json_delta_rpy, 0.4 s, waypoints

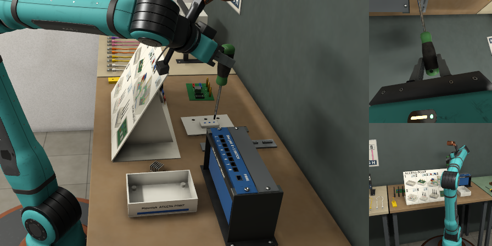R 477 224 322, 32 80 -51, -91 41 7, 32. Base. Camera 847 -574 660, -43 74 -51, 85 53 5

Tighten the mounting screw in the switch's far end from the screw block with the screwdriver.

{"arm": {"position": {"x": 10.5, "y": -14.4, "z": -0.9}, "rotation": {"roll": 0.0, "pitch": -4.8, "yaw": 1.4}, "grip": 0.20}, "base": {"forward": 0.3, "left": 0.5, "turn_left": -0.1}}
